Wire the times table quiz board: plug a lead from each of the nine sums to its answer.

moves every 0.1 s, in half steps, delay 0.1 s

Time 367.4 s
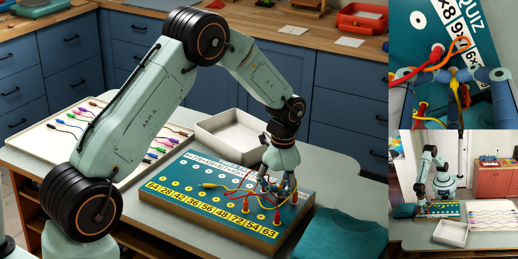C530 R552709528500600500600500492007t500490632i511506632m489506632e499587490

R503526501
R503518501
hold
hold
hold
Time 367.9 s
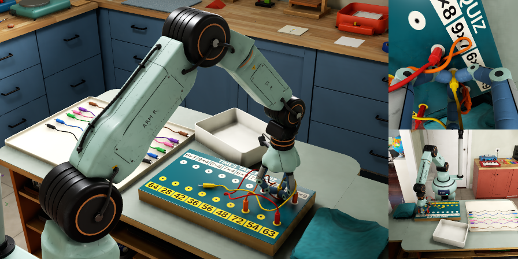C530 R552710528500600500600500492007t500489632i511505632m489506632e500588490

hold
R503510501
R500504500
R500500500
R500498500
hold
R500498500
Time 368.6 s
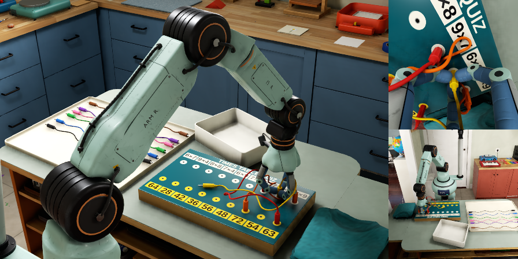C530 R552710528500600500600500492007t500490632i511505633m489506633e499587490

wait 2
Rt500517486i476487477m524487477
R500500500t500509493i486493488m515492488
Rt500491499i505504498m496503498
Rt500485501i511507500m489507500
Rt500484502i513508500m488508500
Rt500491501i509506501
R500500500t500497500i503502501
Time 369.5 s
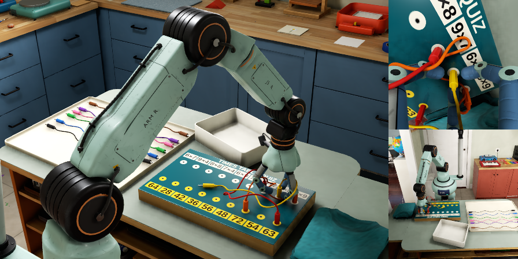C530 R552710528500600500600500492032t500475633i521512632m480512632e499587490

Rm498501501
hold
R500498500t500501500m500500501
R500488500
R500476500m501499500
